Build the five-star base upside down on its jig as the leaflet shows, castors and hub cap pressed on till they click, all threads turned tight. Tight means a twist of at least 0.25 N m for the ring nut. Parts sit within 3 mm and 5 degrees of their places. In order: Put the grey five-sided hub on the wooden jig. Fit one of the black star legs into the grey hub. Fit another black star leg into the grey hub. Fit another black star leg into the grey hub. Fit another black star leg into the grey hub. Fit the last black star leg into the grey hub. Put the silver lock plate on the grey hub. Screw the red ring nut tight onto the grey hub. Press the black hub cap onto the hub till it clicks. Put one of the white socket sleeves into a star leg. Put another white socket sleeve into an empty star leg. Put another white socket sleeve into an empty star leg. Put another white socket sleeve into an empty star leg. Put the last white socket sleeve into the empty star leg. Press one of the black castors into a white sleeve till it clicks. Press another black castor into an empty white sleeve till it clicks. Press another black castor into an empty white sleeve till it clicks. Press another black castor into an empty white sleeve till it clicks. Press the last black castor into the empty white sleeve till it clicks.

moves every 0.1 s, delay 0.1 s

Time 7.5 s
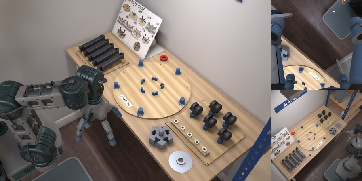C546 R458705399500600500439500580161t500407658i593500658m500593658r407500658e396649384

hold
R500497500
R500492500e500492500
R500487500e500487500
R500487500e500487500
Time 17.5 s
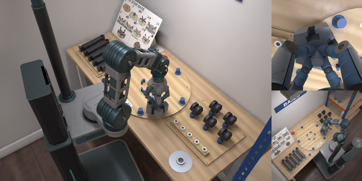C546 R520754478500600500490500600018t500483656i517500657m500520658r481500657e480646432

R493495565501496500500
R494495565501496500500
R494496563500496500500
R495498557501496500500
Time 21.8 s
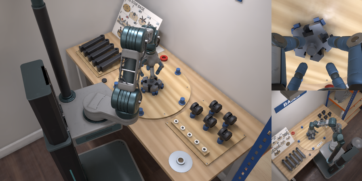C546 R511752527501600501484499599068t500456658i544500657m500544657r456500658e492651467

R445501535500507500500
R445503534500506500500
R446505536500506501500
R446507535500505501500
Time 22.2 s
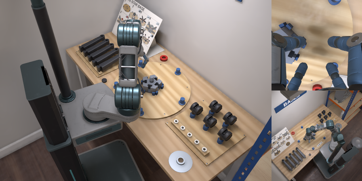C546 R489751541501600500495500600068t500456658i544500657m500544657r456500658e486653477

R446506534500505500500
R446507534501505500500
R447508535501506501500
R451509532501506501500
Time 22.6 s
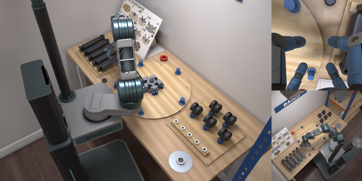C546 R466754556501600500503500600068t500456658i544500657m500544657r456500658e479657493

R457509527501507500500
R467509520501507500500e483514521
R479509513500506501500e490513514
R490507507500504501500
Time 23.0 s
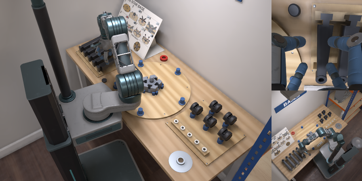C546 R447758568501600500513500599068t500456658i544500657m500544657r456500658e470664506

hold
R499501500501500500500
R501500499
hold
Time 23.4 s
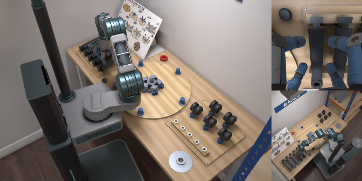C546 R445760570500600500517500599068t500456658i544500657m500544657r456500658e469666508

R501503500
R501509500
R501515501
R501518501
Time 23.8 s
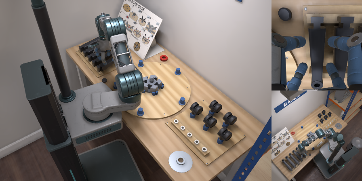C546 R445762570500600500517500599068t500456658i544500657m500544657r456500658e469666508

R500517500
R500515499
R500510500
hold
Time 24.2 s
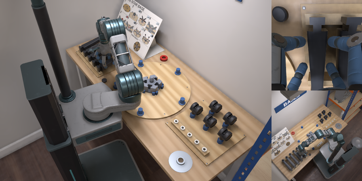C546 R445769570500600500517500599068t500456658i544500657m500544657r456500658e468669511

hold
hold
hold
Rt500505500i495500500m500495500r505500500
hold
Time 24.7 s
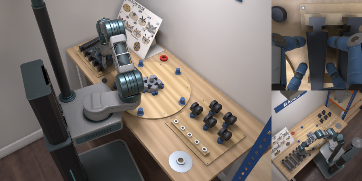C546 R445770570500600500517500599068t500457658i544500657m500543657r457500658e468669511

Rt500505500r505500500
Rt500505500i501500500m500495500r505500500
Rt500500499i501500500r505500500
Rt500499500m500495500r505500500
Rm500501500r505500500
Rt500514496i480500494m500482493r518500493
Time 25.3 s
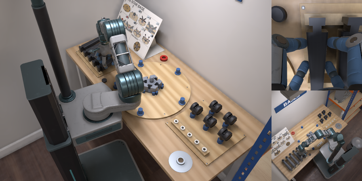C546 R445770570500600500517500599058t500461658i541500658m500537658r465500658e468669511

Rt500527488i461500482m500463481r537500480
Rt500535482i450500470m500450468r549500467
R500498500t500532483r547500468
R500491500t500531484
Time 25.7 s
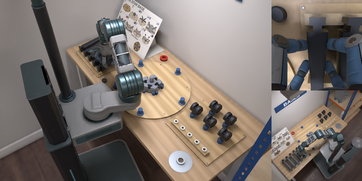C546 R445770570500600500517500599050t500466656i537500657m500534657r468500657e468669511

R500481500
R502467499
R508458497
R527461491
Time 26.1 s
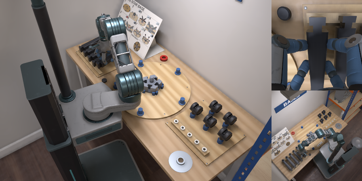C546 R446760570500600500517500599050t500466656i537500657m500534657r468500657e469666509

R548471485
R560481481
R562487480
R561489480
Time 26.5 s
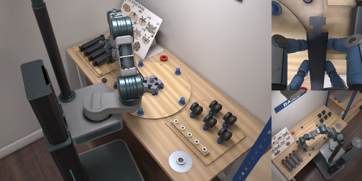C546 R466749563500600500517500599050t500466656i537500657m500534657r468500657e478659498

R562489480e522496474
R562489479
R561489479
R561489480
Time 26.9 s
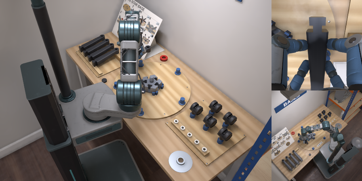C546 R492745555500600500517500599050t500466656i537500657m500534657r468500657e487656487

R562490481
R562489480
R561491480
R559501481
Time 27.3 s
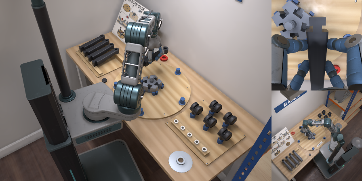C546 R518741546499600500516500599050t500466656i537500657m500534657r468500657e496655480

R553515482
R536529489
R517537495t500531485i452501471m499452469r546501469
R505533499i452501471m499452469r546501469
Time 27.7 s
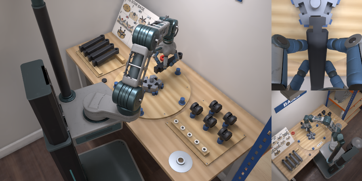C546 R537749540499600500517500599050t500466656i537500657m500534657r468500657e505658479

R500522500i452501471m499452469r546501469
R499510500i452501470m499452469r546501469
Ri452502470m499452469r546501469
R499499500500500499500i452502470m499452469r546502469
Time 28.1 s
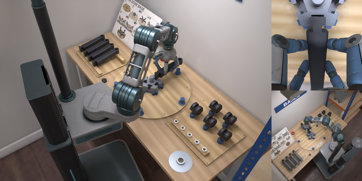C546 R537757540500600500517500599050t500466656i537500657m500534657r468500657e507661482

Ri452502470m499452469r546502469
Ri452502470m499452469r546502469
Ri452502470m499452469r546502469
R501501500501500501500t500530485i452502470m499452469r546502469
R501503500502500502500i452502470m499452469r546502469
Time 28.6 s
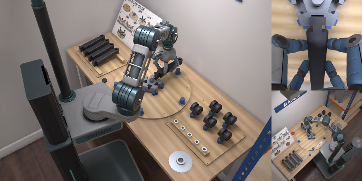C546 R537757540500600500517500599050t500466656i537500657m500534657r468500657e506661482

R501506500i452502470m499452468r546502468
R500508500i452502470m499452468r546502468
R499510501i452502470m499452468r546502468e501507502
R500512500i452502470m499452468r546502469
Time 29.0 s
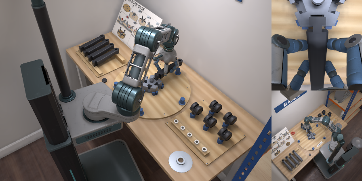C546 R537760540498600501517499599050t500466656i537500656m500534656r468500656e507662482

R500514499i452502470m499452468r546502469
R500515500i452502470m499452468r546502469
R500514500i452502470m499452468r546502469
R500511500i452502470m499452468r546502469
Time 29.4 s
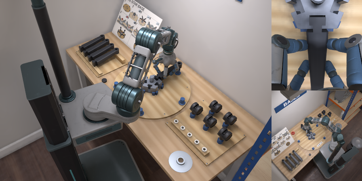C546 R537766540498600501517499599050t500466656i537500656m500534656r468500656e508665484

R500506500i452502470m499452468r546502469
Ri452502470m499452468r546502469
Ri452502470m499452468r546502469
Ri452502470m499452468r546502469
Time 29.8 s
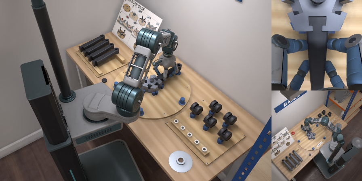C546 R537769540499600502517499599050t500466656i537500656m500534656r468500656e509666485

R500500499t500523490i462502480m499461479r537502479
Rt500508497i486501495m499486495r514501495
R500500500t500499500i501500500m500501500r499500500
R500500500t500497500i503500500m500503500r497500500
Rt500496500i504500500m500504500r495500500
Rt500494501i505500500m500506500r490500500
Rt500493501i505500500m500507500r490500500
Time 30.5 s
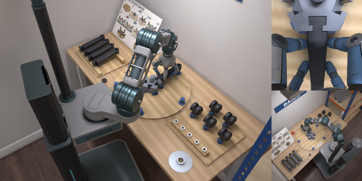C546 R537769540499600502517499599057t500462656i541500657m500538657r464500657e509666485

Rt500496501m500504500r494500500
R500499500i500500501
R500492500499500499500r500500501
R499482501
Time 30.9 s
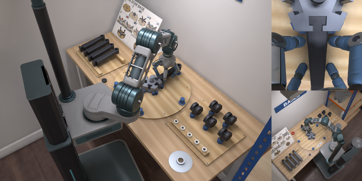C546 R537769540499600502517499599069t500456657i545500657m500544657r456500657e509666485

R493470503499500499500i499500500r501500500
R484463506
R467467514
R452475521
